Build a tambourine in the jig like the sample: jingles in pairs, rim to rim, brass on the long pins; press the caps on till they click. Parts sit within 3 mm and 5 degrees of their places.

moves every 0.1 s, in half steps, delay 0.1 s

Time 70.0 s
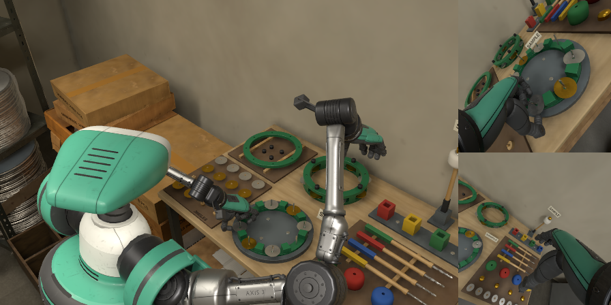C537 R555675461499600500572500569096t515488623i521606624m504606625r487607622l472604602e524680380 L485774508500600501407500463032t516485608i516421609m506457572r490459563l479461558e391720547

L500490500m500500501r500500502
L500474500r500500502e503482503
L491456511500504500500
L472444529500516500500
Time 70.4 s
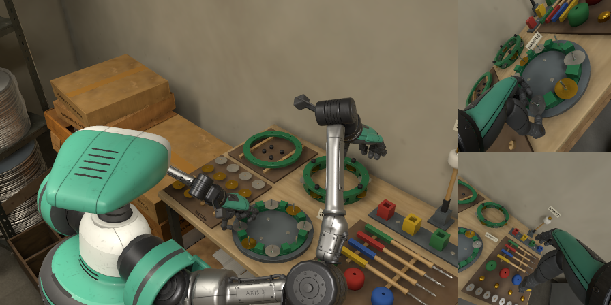C537 R555675461499600500572500569096t515488623i521606624m504606625r487607622l472604602e524680380 L485772508500600501407500463032t516486609i516421609m506457574r490459565l479461559e392718547

L452450549500526500500
L435470566500534500500
L428488572500536500500
L426498574498538501500
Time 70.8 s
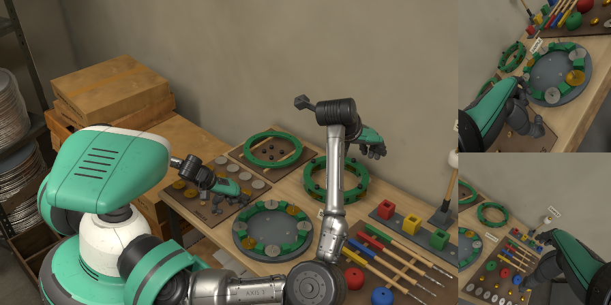C537 R555675461499600500572500569096t515488623i521606624m504606625r487607622l472604602e524680380 L477763517500600501402500478032t516486609i516421609m506457574r490459566l479461559e376712549

L429500571500538503500
L432500571501538502500
L429502571500538500500
L428504572500538500500
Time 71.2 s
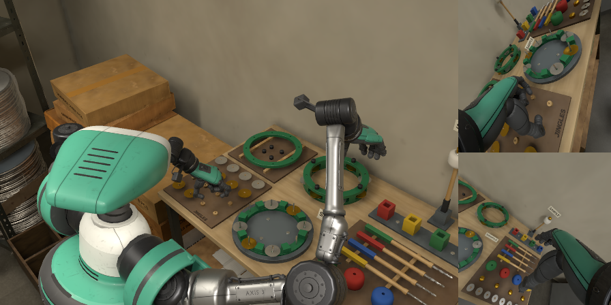C537 R555675461499600500572500569096t515488623i521606624m504606625r487607622l472604602e524680380 L462762532500600501400500505032t516486609i516421609m506457574r490459566l479461559e355709545

L429512571501536502500
L434522567500534503500
L448532550498528501500
L469532529500520500500
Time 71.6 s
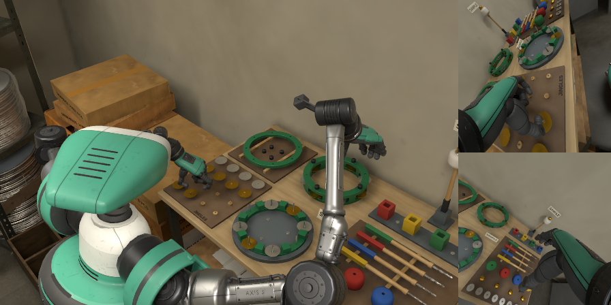C537 R555675461499600500572500569096t515488623i521606624m504606625r487607622l472604602e524680380 L448765547500600501404500529032t516486609i516421609m506457574r490459566l479461559e344707540

L485526513501512502500
L495512504
hold
hold
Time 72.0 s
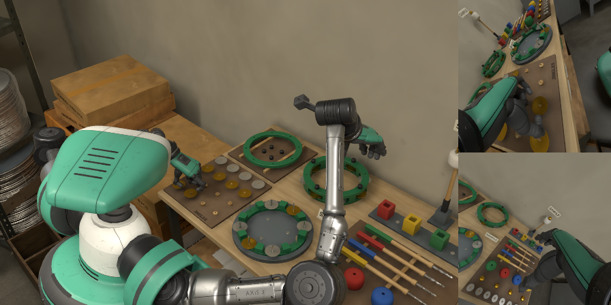C537 R555675461499600500573500569096t515488623i521606624m504606625r487607622l472604602e524680380 L444770551500600501408500539032t516486609i516421609m506457574r490459566l479461559e343708540

hold
hold
L500510500
L499522498
L499528498
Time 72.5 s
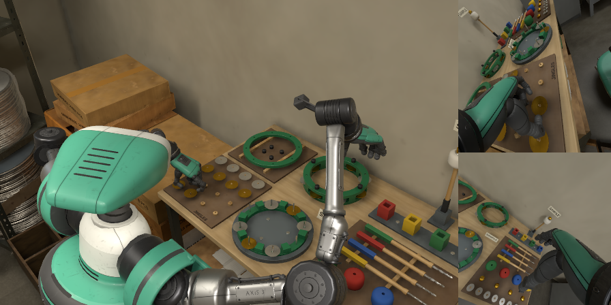C537 R555675461499600500572500569096t515488623i521606624m504606625r487607622l472604602e524680380 L444771551500600501408500539032t516486609i516421609m506457574r490459566l479461559e344708540

L499524498
L500514500
L500504500
hold
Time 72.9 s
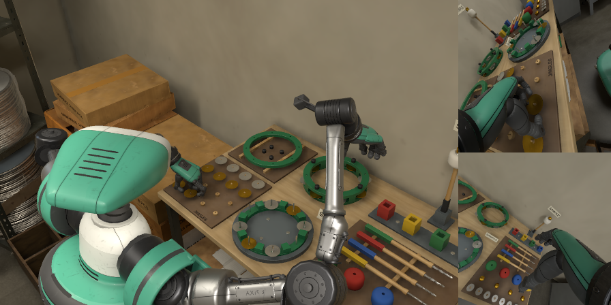C537 R555675461499600500572500569096t515488623i521606624m504606625r487607622l472604602e524680380 L444775551500600501408500539032t516486609i516421609m506457574r490459566l479461559e344709540

hold
Lt501495498i501505499
Lt501490498
Lt501492498
Lt500497499i500505500
Lt499502499i500502499
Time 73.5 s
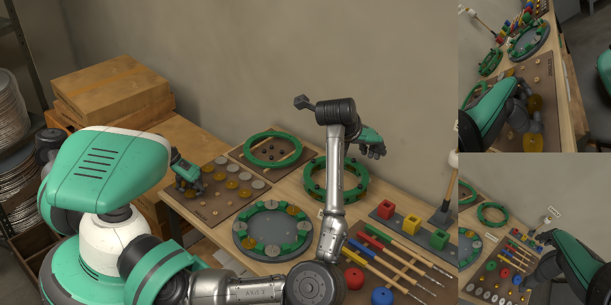C537 R555675461499600500572500569096t515488623i521606624m504606625r487607622l472604602e524680380 L444775551500600501408500539023t517479607i516425608m506457574r490459566l479461559e344709540

Lt499501500i500503499m500500498r500500498l500500498
Lt500499500m500500497r500500497
Lm500500497l500500497
Lm500500497r500500497
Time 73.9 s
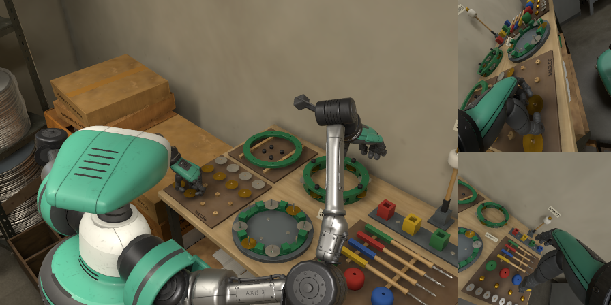C537 R555675461499600500572500569096t515488623i521606624m504606625r487607622l472604602e524680380 L444775551500600501408500539024t516480606i516427607m506457572r490459564l478461558e344709540

Lt501497500i501503500m500500497l500499498
hold
Li500502500r499499499
hold
